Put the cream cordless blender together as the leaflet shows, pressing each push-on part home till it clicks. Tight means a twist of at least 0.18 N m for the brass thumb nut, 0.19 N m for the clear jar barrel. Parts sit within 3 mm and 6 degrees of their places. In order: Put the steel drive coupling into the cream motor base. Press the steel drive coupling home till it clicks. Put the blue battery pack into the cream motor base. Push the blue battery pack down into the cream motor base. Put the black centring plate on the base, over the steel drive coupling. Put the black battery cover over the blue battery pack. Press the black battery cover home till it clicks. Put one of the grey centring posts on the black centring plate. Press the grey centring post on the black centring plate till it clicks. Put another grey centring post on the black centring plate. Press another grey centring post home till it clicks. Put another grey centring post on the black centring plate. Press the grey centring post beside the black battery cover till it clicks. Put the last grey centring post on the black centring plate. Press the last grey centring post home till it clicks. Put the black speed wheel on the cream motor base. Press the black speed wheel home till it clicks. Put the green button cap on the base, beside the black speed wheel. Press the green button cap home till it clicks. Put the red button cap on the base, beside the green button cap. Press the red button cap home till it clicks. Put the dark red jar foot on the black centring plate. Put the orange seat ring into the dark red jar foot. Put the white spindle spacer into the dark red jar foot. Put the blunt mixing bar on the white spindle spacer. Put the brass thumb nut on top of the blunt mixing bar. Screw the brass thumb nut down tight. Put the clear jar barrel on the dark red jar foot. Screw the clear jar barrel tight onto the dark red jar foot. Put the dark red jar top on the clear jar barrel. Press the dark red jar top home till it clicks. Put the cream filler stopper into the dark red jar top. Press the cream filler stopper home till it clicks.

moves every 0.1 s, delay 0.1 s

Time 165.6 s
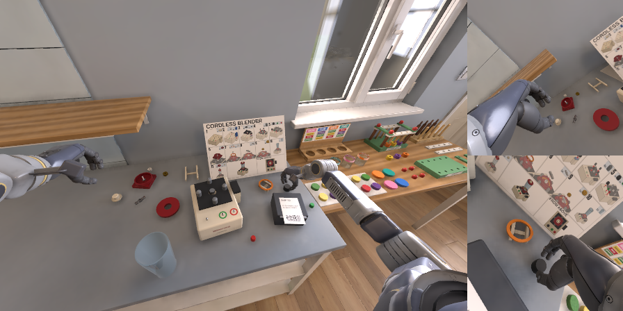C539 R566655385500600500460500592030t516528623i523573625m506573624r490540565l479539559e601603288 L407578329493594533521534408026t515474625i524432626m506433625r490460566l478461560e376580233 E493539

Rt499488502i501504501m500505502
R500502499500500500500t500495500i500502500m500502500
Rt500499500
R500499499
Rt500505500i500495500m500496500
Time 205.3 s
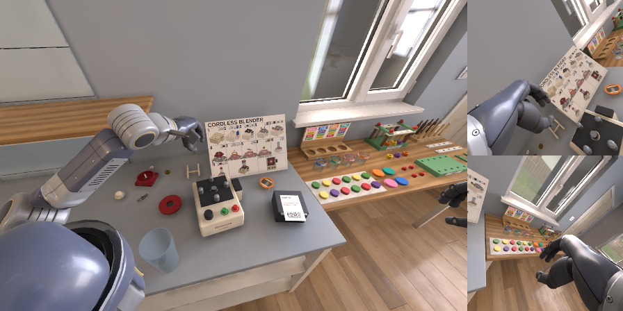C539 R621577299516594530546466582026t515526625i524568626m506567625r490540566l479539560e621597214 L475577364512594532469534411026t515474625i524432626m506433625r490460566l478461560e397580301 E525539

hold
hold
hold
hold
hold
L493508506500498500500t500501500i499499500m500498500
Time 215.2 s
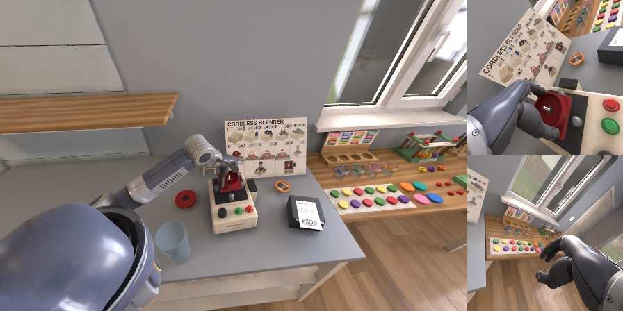C539 R626577289519594529552466578026t515526625i524568626m506567625r490540566l479539560e619597205 L495622366501600499445500417078t515499625i523405627m506407625r490458556l478458551e415599310 E530539

L499508499500501499500t498481500i499504501m501515499r500499499
L499509499e499503496
L499510499e499503496
L500510499e500504496
L500508499
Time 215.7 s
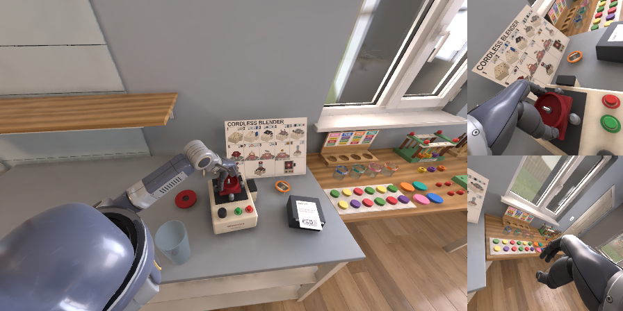C539 R626577289519594529552466578026t515526625i524568626m506567625r490540566l479539560e619597205 L495627366502600499444500417078t514499625i523404627m506407625r490457556l478458551e415602307 E530539

L499505499
Lt501481500
hold
hold
L500500499t500490501i500502501m500508500
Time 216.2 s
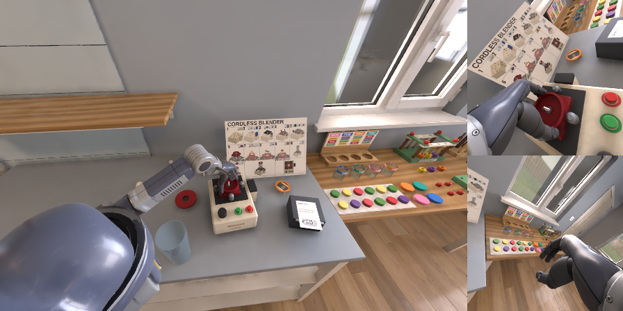C539 R626577289519594529552466578026t515526625i524568626m506567625r490540566l479539560e619597205 L495630366502600499444500417078t515499625i523405627m506407625r490457556l478458551e415603306 E530539

Lt499500500i500499500m500499500
L499499499t499501500i500498500m500498500
L499497499t500502500m500497500
L500494499t500503500m500496500
L500491499t500506500i500497500m500492500r500501502l500501501
L499486499t500506500i500495499r500503503l500501504
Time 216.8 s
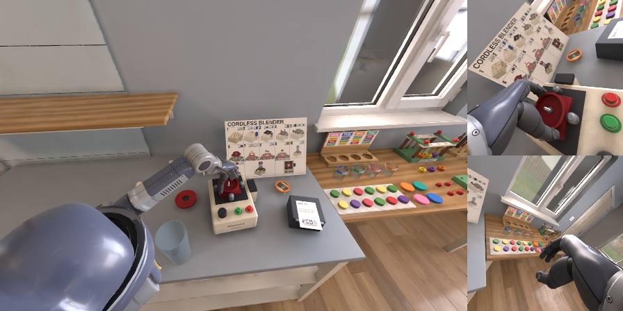C539 R626577289519594529552466578026t515526625i524568626m506567625r490540566l479539560e619597205 L495629366502600499444500417084t514502625i523403627m506404626r490457556l478458551e415603307 E530539

L499481499t501505499i500495498r500502506l500501503
L500479499i500497499r500501504l501501505
L500480499l500500503
L500488499r500500502l500500503
L499496499r500500502l500500502
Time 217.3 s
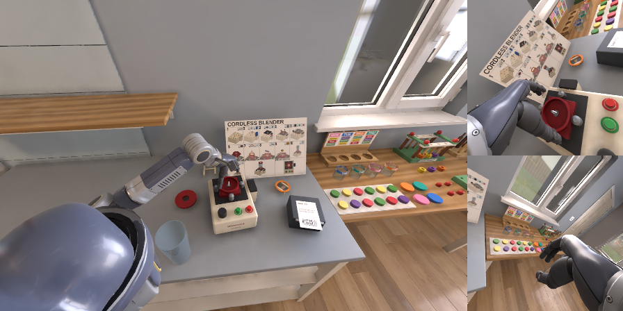C539 R626577289519594529552466578026t515526625i524568626m506567625r490540566l479539560e619597205 L495619366502600499444500417096t515509624i523397625m506397626r490459561l478460556e415598311 E530539

Lr500500502
Lr500500502
Lr500500502l501500501
Lr500500502
L507498500t500493501i500505500m500504500l500501501
L519497502e511493516
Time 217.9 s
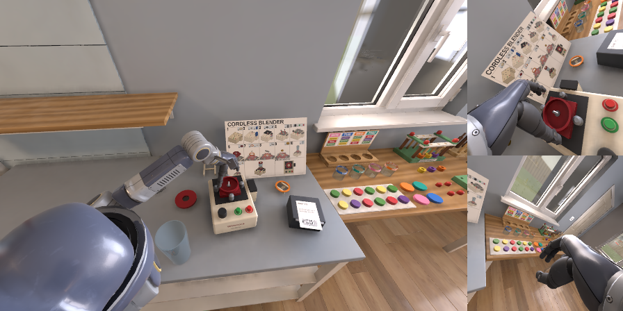C539 R626577289519594529552466578026t515526625i524568626m506567625r490540566l479539560e619597205 L495618366502600499444500417096t515509624i523397625m506397626r490460565l479460559e415598311 E530539

L532497505501501500500t500495500i500505500m500504500e520491524
L544499507502502499500t500499500i501500500m500501500e529493527
L551503510502502499500t500492501i500504501m500504500r500500499l501500499e536495527
L551509513502502499500t500497500i500502500m500501500r500500501l501500500e538496524
L549514515t500490501i500505501m500505500r500500499l501500499
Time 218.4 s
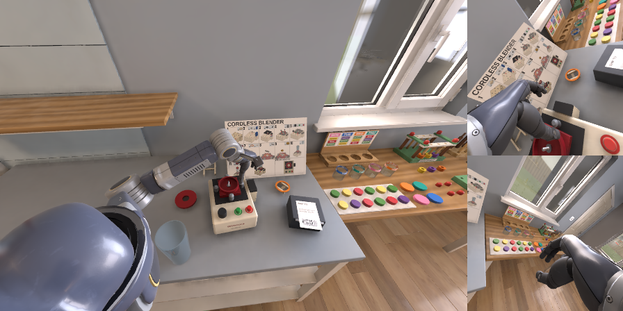C539 R626577289519594529552466578026t515526625i524568626m506567625r490540566l479539560e619597205 L517619371503600501442502419081t515499625i524404626m506403626r490460565l479461559e427594323 E530539

R499499499 L546518516502500499500t500505499i500499499m500501500r500500501l500500501
L545521516501498500500
L544525515500495501500i500497499m500498500
L544527515500493501500e547497508
L543529514499493501500e549496505
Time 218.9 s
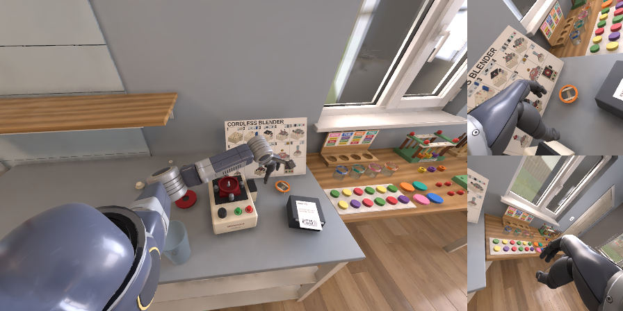C539 R626577289519594529552466578026t515526625i524568626m506567625r490540566l479539560e619597205 L543631380502600501445502416083t515503624i524404625m506404626r490460566l479461560e451594332 E530539

L537529511499494501500e545498500
L529526509500496500500
L519522506501497500500
L508519503
L501513501
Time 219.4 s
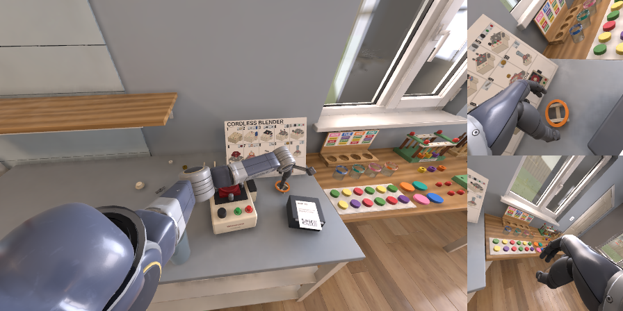C539 R626577289519594529552466578026t515526625i524568626m506567625r490540566l479539560e618597205 L560645386500600500452500412084t515503624i524404625m506403626r490460566l479461560e473593333 E530539

hold
hold
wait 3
L498499500
hold
hold
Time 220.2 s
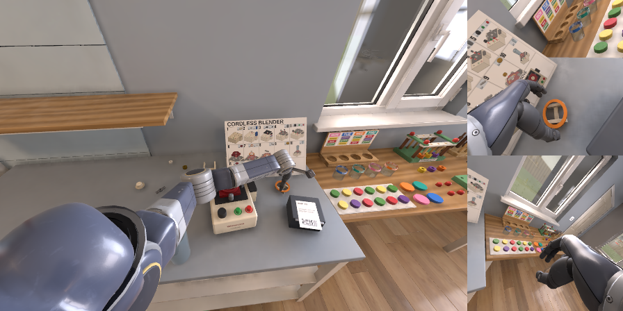C539 R626577289519594529552466578026t515526625i524568626m506567625r490540566l479539560e619597205 L560648386500600500453500412084t515503624i524404625m506403626r490460566l479461560e474594332 E530539

hold
L498505500t500496501i500503501m500501500l500500499
L498511501t500489501i500506501m500505500r500500498l500500498
L498515500t500496501i500503501m500502500r500500499l500500499
L499515500500501499500t500490500i500505500m500505500r500500498l500500499
L499512499t500505499i500498499m500499500r500500501l500500501
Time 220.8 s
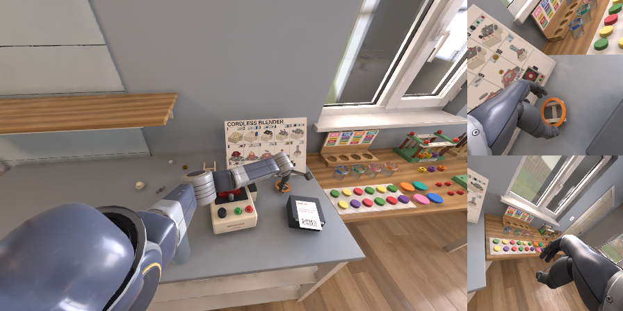C539 R626577289519594529552466578026t515526625i524568626m506567625r490540566l479539560e619597205 L560652387500600500453500412073t515496625i524408626m506407626r490460565l479461559e474595331 E530539

L499508499500500500500
hold
hold
hold
hold
L499500499t500495500i500505500m500504500
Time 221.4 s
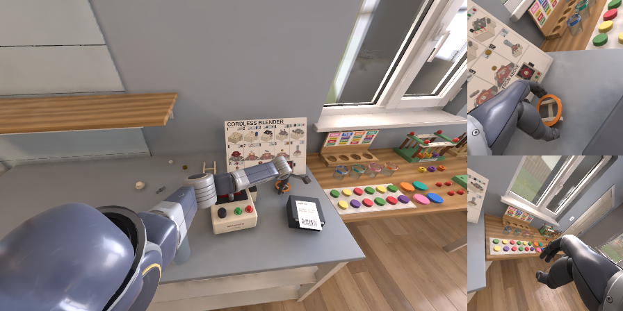C539 R626577289519594529552466578026t515526625i524568626m506567625r490540566l479539560e619597205 L560656387500600500452500412079t515500624i524406625m506406626r490460566l478461560e475597330 E530539

Li500506500m500505500
Lt500495500i500506500
Lt500495500i500506500m500505500
Lt500495500i500506500m500505500
Lt499500500i500501500m500505500
